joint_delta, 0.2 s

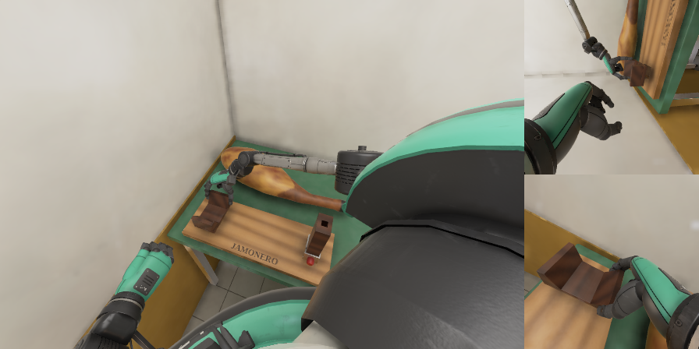R joints 39 38 -60 65 90 -38 -28, 515 -178 96, -14 22 -97, 82 57 1, 74, tips 16 4 125, 24 92 126, 6 92 125, -10 43 56, -22 42 51. L joints -9 44 -43 125 -22 -27 -6, 374 65 211, 80 8 -60, -24 95 -19, 20, tips 15 -23 124, 15 -71 125, 7 -44 74, -10 -40 66, -22 -39 59. Torso joints 446. Base. Head -36 48. Camera 65 -46 724, 54 -39 -74, -59 -81 0

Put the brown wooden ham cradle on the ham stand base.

R496494503490502504491485t503541494i499479500m500478496r500499500l500500500 L499500500500500500500500t500500500i500500500m500500500r500500500l500500500
